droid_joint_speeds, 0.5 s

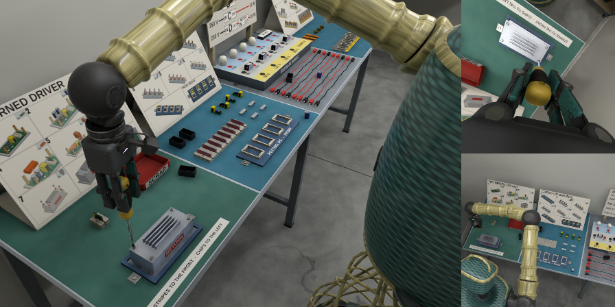R joints 112 -4 73 89 -66 -73 75, 618 309 216, -1 1 -100, -19 98 1, 31. Torso joints 637. Base. Camera 197 647 726, 37 -69 -62, -87 -49 3

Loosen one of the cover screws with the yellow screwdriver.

[-0.17, 0.04, 0.19, -0.01, -0.20, -0.18, -1.89, 0.77, -0.001, 0.000, 0.000, 0.000]
